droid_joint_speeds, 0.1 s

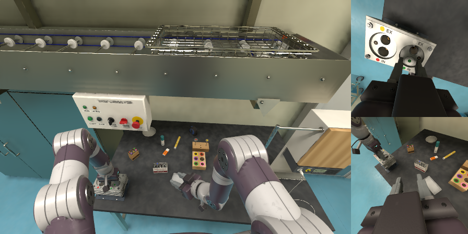R joints -5 -1 78 106 -36 -60 -2, 382 -47 264, 62 57 -54, 67 -74 -1, 40. L joints 14 56 20 87 0 16 -14, 463 294 120, 3 1 -100, 1 -100 -1, 34. Torso joints 773. Base. Camera 27 -7 957, 75 -7 -66, -9 -100 0

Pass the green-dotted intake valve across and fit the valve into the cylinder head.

[0.00, 0.00, 0.00, 0.00, 0.00, -0.01, 0.00, 0.57, 0.00, -0.27, -0.03, 0.16, 0.00, 0.13, 0.00, 0.64, 0.001, 0.000, 0.000, 0.00]
